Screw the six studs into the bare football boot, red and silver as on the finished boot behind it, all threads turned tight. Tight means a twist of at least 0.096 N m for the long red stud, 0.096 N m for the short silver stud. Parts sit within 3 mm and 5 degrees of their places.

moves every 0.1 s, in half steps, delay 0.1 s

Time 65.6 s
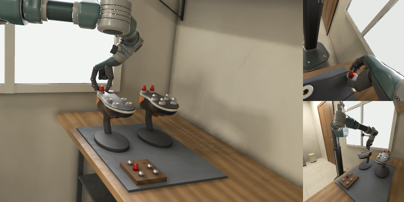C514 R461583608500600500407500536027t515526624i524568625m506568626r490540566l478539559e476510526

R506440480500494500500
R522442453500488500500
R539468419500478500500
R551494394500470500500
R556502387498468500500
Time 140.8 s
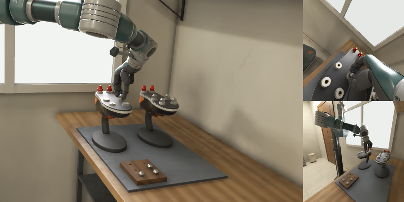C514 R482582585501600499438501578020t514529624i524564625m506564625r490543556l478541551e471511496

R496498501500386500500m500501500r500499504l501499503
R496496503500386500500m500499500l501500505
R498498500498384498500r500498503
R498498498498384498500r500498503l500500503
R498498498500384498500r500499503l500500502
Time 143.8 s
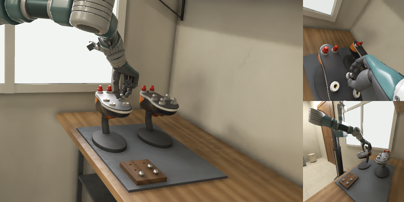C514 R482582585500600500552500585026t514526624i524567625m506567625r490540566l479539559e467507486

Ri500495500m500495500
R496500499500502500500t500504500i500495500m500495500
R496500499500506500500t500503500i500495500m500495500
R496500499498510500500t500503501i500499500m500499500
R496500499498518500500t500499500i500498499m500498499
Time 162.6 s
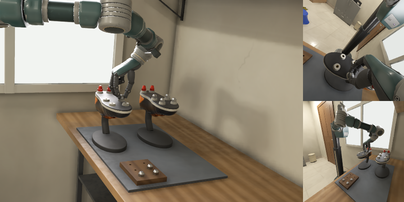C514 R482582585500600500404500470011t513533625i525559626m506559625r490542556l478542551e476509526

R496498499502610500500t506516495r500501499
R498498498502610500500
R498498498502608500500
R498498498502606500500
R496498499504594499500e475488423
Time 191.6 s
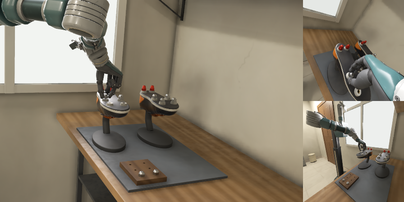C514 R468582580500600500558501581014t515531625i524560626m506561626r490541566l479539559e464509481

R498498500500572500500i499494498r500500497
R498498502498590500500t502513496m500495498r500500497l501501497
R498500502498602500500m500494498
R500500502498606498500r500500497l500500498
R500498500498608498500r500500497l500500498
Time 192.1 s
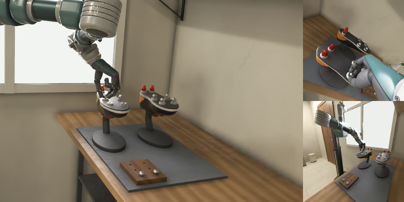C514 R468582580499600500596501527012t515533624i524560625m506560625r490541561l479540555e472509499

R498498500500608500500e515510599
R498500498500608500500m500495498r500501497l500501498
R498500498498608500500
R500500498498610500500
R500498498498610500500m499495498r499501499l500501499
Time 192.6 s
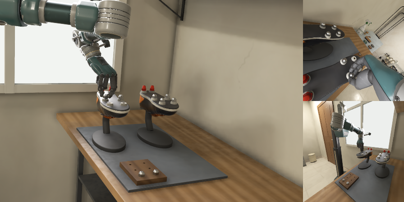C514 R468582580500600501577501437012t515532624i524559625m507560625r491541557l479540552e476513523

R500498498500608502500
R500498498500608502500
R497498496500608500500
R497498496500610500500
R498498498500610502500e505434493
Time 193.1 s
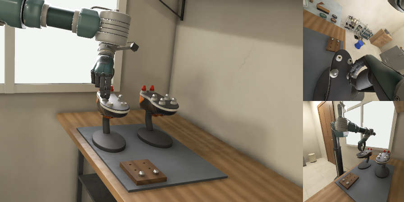C514 R468582580500600500491500400012t514532624i524559625m506560625r490542556l478541551e475520528

R498498498502608502500
R498498498502612500500
R498498498502612502500
R498498498502610502500
R498498498502610500500
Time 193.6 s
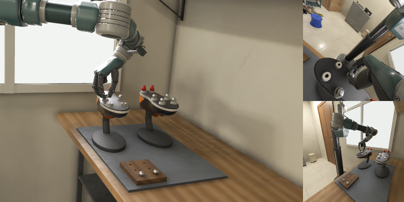C514 R468582580501600500413500451012t514532624i524558625m506560625r490542556l478541551e476513520

R498498498502610500500t504514496r500501499
R498498500502608500500
R498498500504608499500
R498498500504610499500
R498498500504608499500
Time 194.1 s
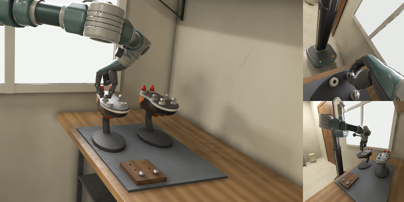C514 R468582580501600499410501544012t515533624i524559625m506560625r490543556l478541551e472514498

R498496500504594499500
R498496500504578499500
R498496500502556500500
R498496500502538500500
R498496502502520500500t502508498i499496499m500495498
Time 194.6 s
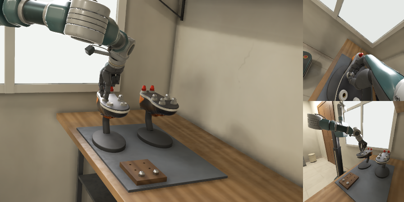C514 R468582580500600499465501594012t515533624i524560625m506561625r490543556l478541551e465513482

hold
Rm500496498
hold
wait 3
R498498500500496500500t501507498i499497499m500497499
R498498500500492500500t500502500i500499500m500499500
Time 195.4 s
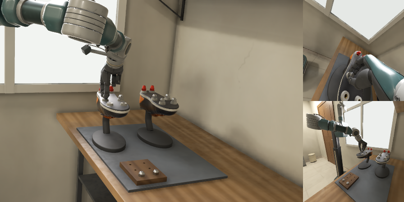C514 R468582580500600499474501596013t516532624i524560625m506560625r490543556l478541551e464513480

R498498500500480500500t500499500i500501500m500501500
R498498500500466500500t500499500i500501500m500501500
R498500500500442498500t500498500i500502500m500502500
R496500499500420498500t500498500i500502500m500503500
R496500499500402500500t500495500i500505500m500505500r500499501l500499501
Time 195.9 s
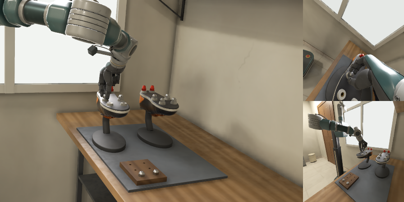C514 R469582580501600500450501586016t516531625i524562626m506562625r490543556l478541551e466514484

R496500501500390500500t500496500i499505499r500497503l500499504
R496500501500386500500i499503500m500503500r500498506l500499503e531506596
R496498501500386498500t499500500r500499504l501499506
R496498499500384498500r500500503
R498500498498384498500r500500502l501499504e514500595
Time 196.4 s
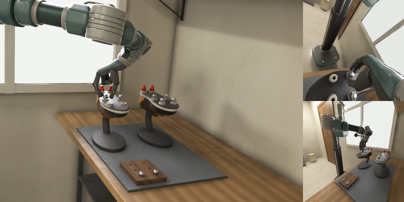C514 R468582580500600501400500508026t516526625i524568626m506567625r490540561l478540555e474516506

R498500500498386498500r500500502
R498500500499386496500r500500502
R498498498499384496500r500500502e502466565
R498498498500384498500r500500502e498438562
R500498500500384498500r500500502e495432550
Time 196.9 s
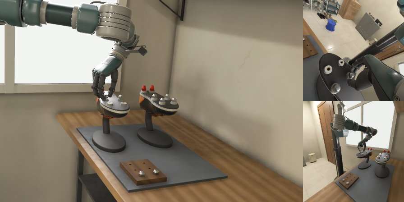C514 R468582580500600501443501418026t515527625i524567626m506567625r490540564l479539559e476513526

R500500500500386498500
R498498498500386498500e496470511
R498498498498386500500
R496498501498386500500
R496500501500386500500
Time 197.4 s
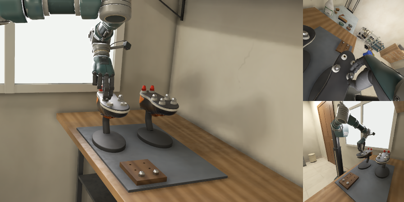C514 R469582580499600500542501409026t515527625i524567626m506567625r490540566l479539559e475501532

R496498501502386500500
R498498498500386500500e500498414
R496498501500386498500e496520393
R496500501502386498500e485538370
R496500501502386500500e472542355
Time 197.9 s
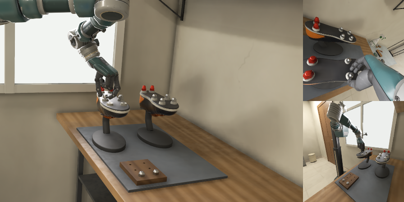C514 R468582580499600499599501490026t515527625i524567626m506567625r490540566l479539559e475500514

R498498498502388500500
R498498498502398500500e455530380
R500498500502414500500
R502498502502438500500
R502498502502458500500
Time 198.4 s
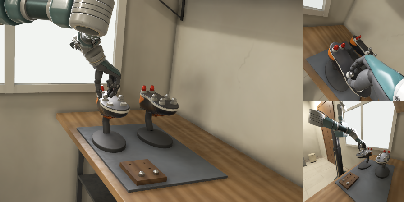C514 R468582580500600498567501574026t515527625i524567626m506567625r490540566l479539559e466508484

R498500500502478500500
R498498500
hold
hold
Rt500504500i500496500m500497500
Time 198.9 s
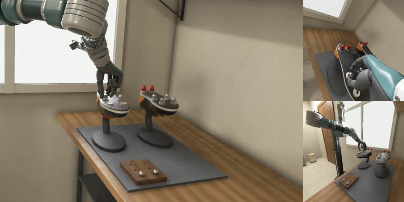C514 R468582580500600500551500586026t515527625i524567626m506567625r490540566l479539559e464509480

R496500501500502500500t500506500i500493500m500495500
Rt500506500m500495500
R496500501500502500500t500506500i500493500m500495500
R496500501500504500500t500501500i500493500m500495500
R496500501500510500500i500498499m500495500
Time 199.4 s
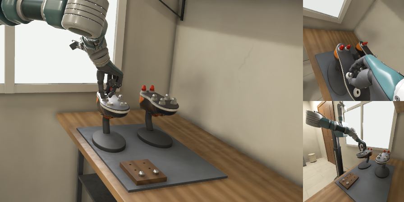C514 R468582580500600500552500585014t515532625i524560626m506561625r490540566l479539559e464509481

R496500499500520500500m500495500
R496500499500532500500t501508498i499494498m500499499
R496500499498552500500t502513496i499491498m500497497r500501498l500500498
R496500501498572500500t502517495i498489497m500494496r500500497
R496502503498590500500t503514496r500500497l501500497
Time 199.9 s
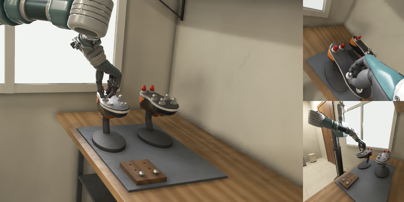C514 R468582580499600499576501565011t513533624i525559626m506559625r490541565l479539558e466509485

R498500502500602500500t504515496i497489497r500500497
R498500500500606498500r500500497l501501497e532498614
R498500500498608498500i498490497r500500497
R498502500498608500500r500500497l500500498
R496502501498608500500t505516495r500500497l500500498
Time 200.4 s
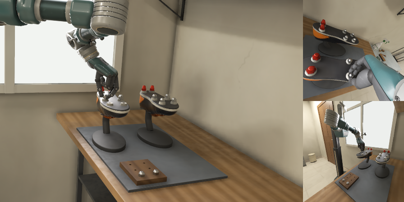C514 R468582580499600500598501479011t513533625i524558627m506558625r490540560l479540554e475509511

R498502500498608500500
R498502500498608502500
R498500500498610502500t506516496r500501498l500501499
R500500500500610500500
R500502500500608500500
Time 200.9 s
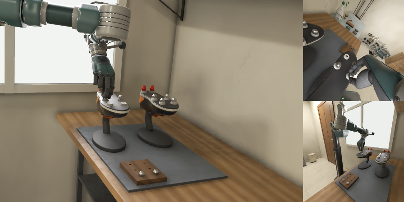C514 R468582580500600500538500408011t513532625i524558626m506558625r490541557l479540552e476515527

R498502498500608500500t506516495r499501499l500501499
R500502500500608502500
R500502500500610502500e505434493
R500502498502610502500t506516495r500502499
R500500498502612500500
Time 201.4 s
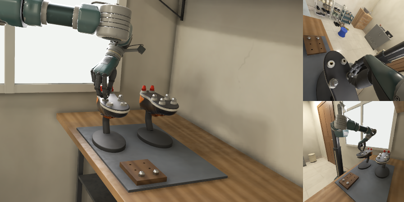C514 R468582580500600500447500415011t514532625i525558627m506558625r490542556l478542551e476515528

R500502498502610502500
R500502498502610502500
R500502498502610500500
R500500498500610500500
R500500498502608502500
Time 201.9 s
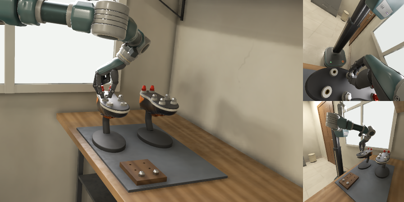C514 R468582580501600500400501497011t514532625i525558627m506558625r490543556l478542551e475513512

R499502496502608502500
R499502496502610500500
R499500496502608500500
R498500498502594500500t507516495i497489496m500495498
R498500498502578500500
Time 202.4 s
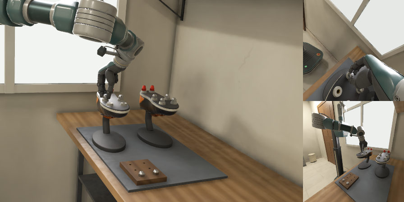C514 R468582580500600499446501584011t514533625i524559627m506558625r490543556l478542551e467513486

R498500498502556500500
R498500498502536500500
R496500499502518500500
hold
hold
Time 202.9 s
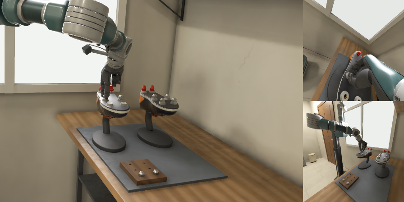C514 R468582580500600500473500596011t515533625i524559627m506558625r490543556l478542551e464512481

R496500499500498498500t504512497i499491497m500497499
R496500499500492498500t501504499i500497499m500499500
R498500498500480498500t500499500i500501500m500501500
R498502498500466500500t500499500i499501500m500501500
R496502499500442500500t500498500i499501500m500502500
R498500498500418500500t500497500i499502500m500503500
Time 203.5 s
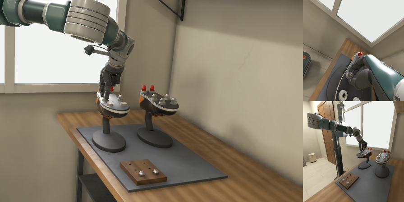C514 R468582580501600499461501592014t515532625i524561627m506559625r490543556l478542551e465513483

R498500500500400500500t500495500i499506499m500506500r500499501l500499501
R498500500500392500500i500509499m500508500r500499502
R496498501500386500500i500506499m500508500r500498506l501498505e531504596
R496498501500384498500i500501499m500502500r500499504l501499504
R496498501500384498500m500499500r500497504l501498504
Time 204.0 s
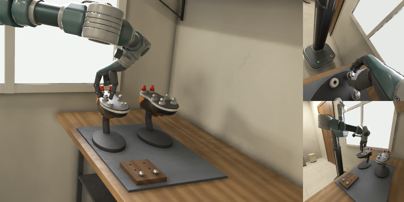C514 R468582580500600500404500528028t515527625i524570626m506568625r490542558l478540553e473515501

R498498500500386498500i500498500r500499505l501499503
R500498500500386498500e508492582
R500500498500386498500r500501503l500500502
R498500500500384498500e502474563
R498498500500384498500r500500501e497448560
